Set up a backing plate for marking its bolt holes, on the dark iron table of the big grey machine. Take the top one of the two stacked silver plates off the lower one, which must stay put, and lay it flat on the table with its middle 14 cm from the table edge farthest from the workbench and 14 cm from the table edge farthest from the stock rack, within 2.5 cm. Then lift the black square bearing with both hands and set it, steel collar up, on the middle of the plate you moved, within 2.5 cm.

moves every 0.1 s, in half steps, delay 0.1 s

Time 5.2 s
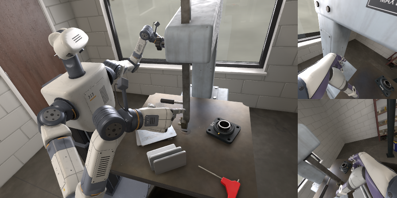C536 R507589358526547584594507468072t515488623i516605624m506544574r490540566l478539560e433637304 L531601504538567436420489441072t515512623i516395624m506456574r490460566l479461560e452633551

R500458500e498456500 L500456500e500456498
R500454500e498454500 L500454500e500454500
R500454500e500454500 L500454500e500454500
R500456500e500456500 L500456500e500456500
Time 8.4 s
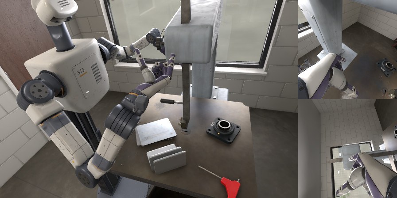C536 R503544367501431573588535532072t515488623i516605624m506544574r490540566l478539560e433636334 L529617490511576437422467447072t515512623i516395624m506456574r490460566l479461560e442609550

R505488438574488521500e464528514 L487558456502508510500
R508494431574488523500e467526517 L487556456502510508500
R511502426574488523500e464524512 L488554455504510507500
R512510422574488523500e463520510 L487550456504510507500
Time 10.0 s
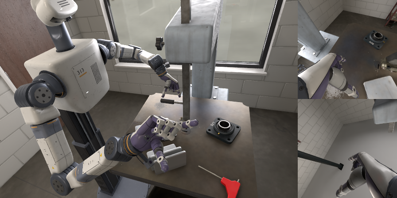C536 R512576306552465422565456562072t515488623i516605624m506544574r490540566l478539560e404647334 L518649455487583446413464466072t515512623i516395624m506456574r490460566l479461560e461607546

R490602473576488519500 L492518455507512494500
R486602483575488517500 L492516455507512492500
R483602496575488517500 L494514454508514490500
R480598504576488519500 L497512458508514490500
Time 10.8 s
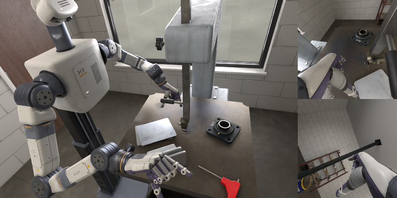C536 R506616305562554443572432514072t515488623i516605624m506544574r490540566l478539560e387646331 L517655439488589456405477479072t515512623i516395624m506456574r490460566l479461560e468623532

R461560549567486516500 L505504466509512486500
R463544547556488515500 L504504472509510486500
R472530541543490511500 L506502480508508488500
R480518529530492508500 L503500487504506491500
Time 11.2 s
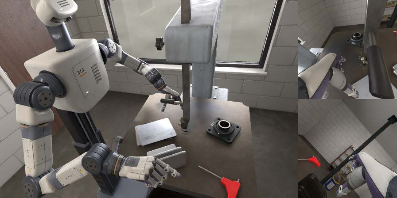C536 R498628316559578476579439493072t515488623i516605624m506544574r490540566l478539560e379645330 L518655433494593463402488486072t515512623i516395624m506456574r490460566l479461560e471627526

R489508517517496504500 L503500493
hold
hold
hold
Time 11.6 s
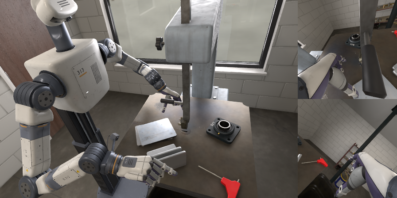C536 R496630319557581486580442488072t515488623i516605624m506544574r490540566l478539560e377644329 L518656432496593464401491488072t515512623i516395624m506456574r490460566l479461560e471628524

hold
B500506499
B500517497
B500530494
B500541491
B499550489
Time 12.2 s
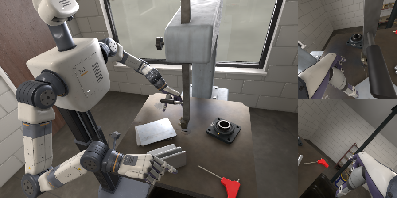C536 R497630322557581486580442487072t515488623i516605624m506544574r490540566l478539560e378644335 L520655435495593465401491488072t515512623i516395624m506456574r490460566l479461560e474628529

B499558488
B499564487
B498569485
B496570485
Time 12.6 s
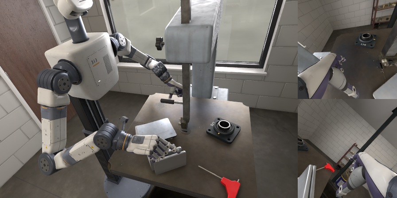C536 R502630342556581484580442485072t515488623i516605624m506544574r490540566l478539560e383644357 L529655454494593464401491492072t515512623i516395624m506456574r490460566l479461560e486628548

R501500504 L501500504 B496568486
B496564487
B496558487
B496549489
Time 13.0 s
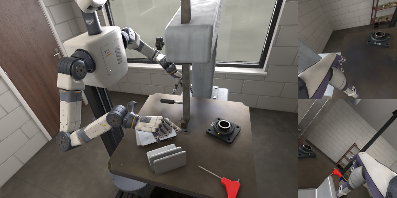C536 R508630365555581481579442482072t515488623i516605624m506544574r490540566l478539560e389644385 L539655476493593464401490496072t515512623i516395624m506456574r490460566l479461560e500628571

B496539491
L496498493502500500500 B496529494
B498517496
hold
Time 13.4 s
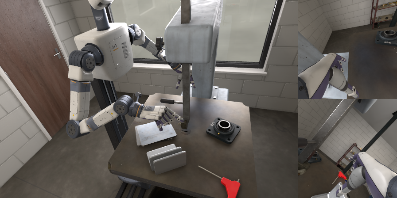C536 R511630379555581480579442480072t515488623i516605624m506544574r490540566l478539560e393644402 L545656489491593465400490499072t515512623i516395624m506456574r490460566l479461560e508628585

hold
hold
L499500496
hold
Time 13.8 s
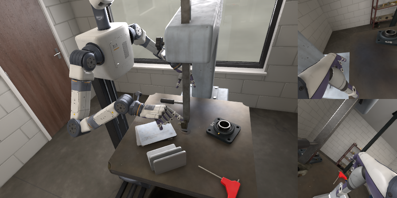C536 R511630379555581480579442479072t515488623i516605624m506544574r490540566l478539560e393644403 L546655489491593465400490499072t515512623i516395624m506456574r490460566l479461560e509628586

hold
hold
hold
hold
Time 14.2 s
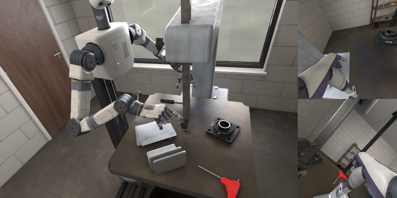C536 R511630380555581480579442480072t515488623i516605624m506544574r490540566l478539560e393644403 L546655489491593465400490499072t515512623i516395624m506456574r490460566l479461560e509628586

hold
hold
R492512502505500503500t500503501i500497501 L491506488498504500500t500497501i500503501
R484528501512500508500t500512501i499489501 L484512471496508501500t500488501i499511501
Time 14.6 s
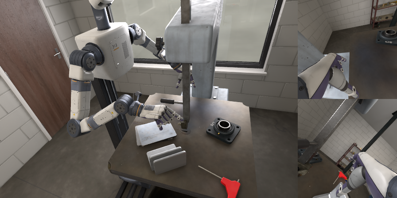C536 R511630379555581480579442479072t515488623i516605624m506544574r490540566l478539560e393644403 L546655489492593465400491499072t515512623i516395624m506456574r490460566l479461560e509628586

R471546500521500512500 L471518449492512502500
R461556500530498514500t500506501i500495501 L460522437490514500500t500494501i500505501
R452566504534498517500t500515501i501486502m500500498r500500498l501500498 L449524425488516501500t500485501i501514502m500500498r500500498l500500498
R444568508537498519500t500501500i500498500m501500500r500500501l501500500 L442526420488518501500t500499500i500502500m500500501r500500501l501500500
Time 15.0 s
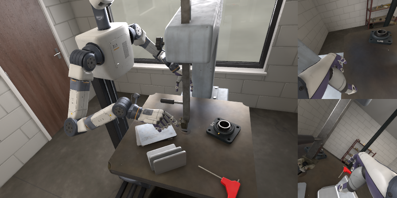C536 R506638380550586490582450473056t515499624i515595625m506544574r490540566l478539560e388642403 L541658481489592462401490506056t515501624i515405625m506456574r490460566l479461560e508633581

R439566511537498521500i500500499r500500501 L439522417488518501500i500500499m500500501r500500501e485536448
R435564514539498520500m500500501r500500501l500500501 L437520415487520499500m500500501r500500501l500500501e485532448
R432560515539498518500 L433516414487520499500e482532446
R426558518539498518500 L428514413487520499500e478534445
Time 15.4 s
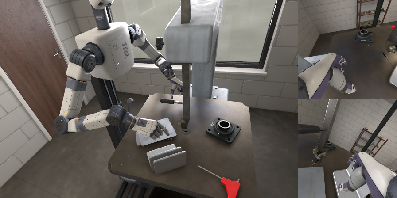C536 R494650383538592512588468464052t515501625i515593625m507544574r490540566l479539560e377637403 L529663465484589457402491519052t515499625i515407625m506456575r490460566l479461560e505640571

R422550519539496518500 L424512414487518499500e475532442
R421546521538496516500 L423508418487518497500e476528444
R426536520535498513500 L429504425487518497500
R436528518531498512500 L437500436489514496500
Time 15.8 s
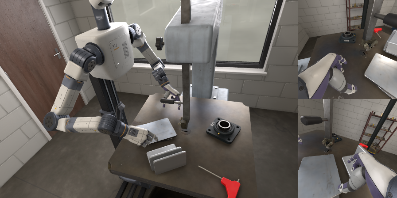C536 R479660387527589536591488460053t515500624i515593625m506544574r490540566l479539560e366631404 L515665449479585452405494532054t515500624i515407625m506456574r490460566l478461560e500646560

R452518512522498510500 L451498453493510497500
R467512509516498507500 L467498468496508499500
R482506504 L484500483
hold
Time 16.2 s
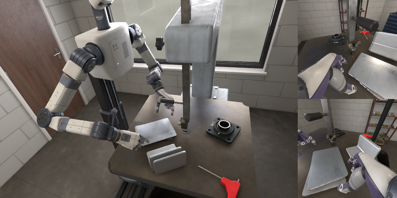C536 R469664391522583551592500460053t515500624i515593625m506544574r490540566l479539560e360627406 L505665439477583449408498539054t515500624i515407625m506456574r490460566l478461560e497649553

hold
hold
R509516494504500509500 L504516501504498509500
R516530488508498517500 L506530501508498517500
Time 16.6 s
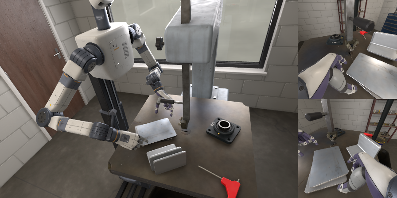C536 R468665391521583552592501460053t515500624i515593625m506544574r490540566l479539560e359626406 L504665438476583449408498540054t515500624i515407625m506456574r490460566l478461560e496649552

R516540488507498515500 L508540500
R509540494 L506540499e502498508
R502534500 L502536502500500502500
R498526502 L498526502
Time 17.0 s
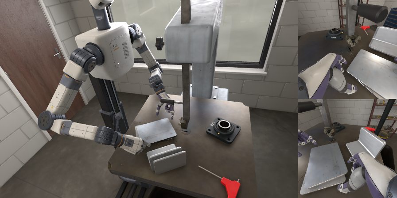C536 R470671389514582555592511462053t515500624i515593625m506544574r490540566l479539560e364628401 L505671437470582452408490539054t515500624i515407625m506456574r490460566l478461560e496649552

R498520500 L497518503
R500516500 L500514500
hold
R500506500 L502508500
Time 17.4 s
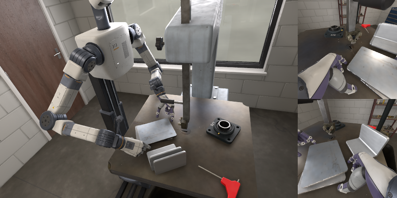C536 R470675390514582555592510461053t515500624i515593625m506544574r490540566l479539560e365629402 L505675438470582451409490539054t515500624i515407625m506456574r490460566l478461560e496649553

R500506500500500502500
Li499499500
Ri499502500 L500506498
R500504508500502498500 L494504491499502496500
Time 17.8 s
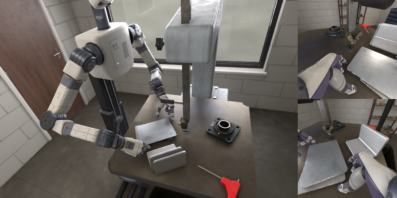C536 R470675389515582555592509461053t515500624i516592625m506544574r490540566l479539560e365629402 L505675438470582451408490539053t515500624i516407625m506456574r490460566l478461560e496649554

R501500522496504489500i498502500 L486500481496504489500
R503498534495506487500e480516551 L479498470495506485500i499499500
R504496538496506491500 L476496464496506491500
R507496535i501499500 L476498466
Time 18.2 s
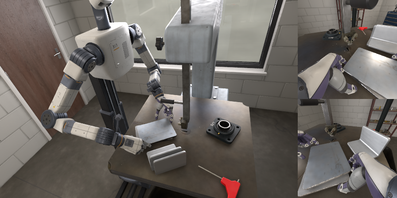C536 R471675393522583552591503458054t515500624i514595625m506544574r490540566l479539560e363630408 L503675434475583450409498542054t515500624i514406625m506456574r490460566l478461560e494650552

R513500534500502500500 L476500466500504500500i501502500
R521504532 L475502469
R524504534i502497501 L477502468i502504501
R521506532t503504501i503495501 L478502472i503506502e492504473
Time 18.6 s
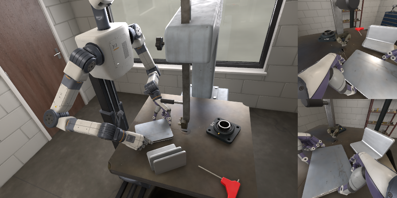C536 R473675398523583550590502456061t511495623i512598624m506544574r490540566l479539560e363633412 L499675429475583451410499543060t510503624i512401624m506456574r490460566l478461560e492651546

R514506528t506508502i504491502 Lt508495502i505510503
R511508524t508514503i504486503m500500498r500500498l500500498 Lt509493502i504513503
Rm500500497r500500497 L487500486t510487503i505518504m500500498r500500498l501500498
Rm500500497l501500497 Lt510479503i505525504m500500497r500500497
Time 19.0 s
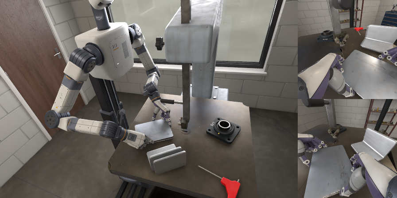C536 R475674399522584550590502456064t506492622i511599624m506544573r490540565l479539559e364634412 L498675427476584451410499543064t505505623i511397623m506456574r490460566l478461560e492652544

Rm500500497r500500497 Lt510474502i505530503m500500497l501500497
R509506525r500501498l500501498 L487496488497502503500t510474502i505531503m500500497r500500497
R509502523 L487494488t510474502m500500497r500500497l501500497
R509496523 L487488488m500500497
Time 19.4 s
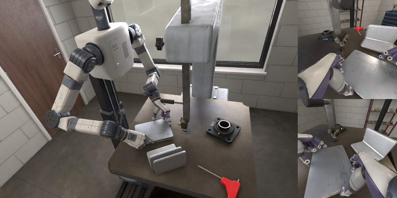C536 R475674399522584550590502456064t506492622i511599624m506544570r490541562l479540556e364634412 L498675427476584451409498542061t504503623i511397623m506456571r490460563l479461557e492652543

R509492523 L487484488t511475502m500500497r500500497l500499498
R509488523 L487480486t512474502i505532503m500500497l500500498
R507484521 L485476487m500500497r500499497l500500498
R506478519 L483472487m500500497l500499498
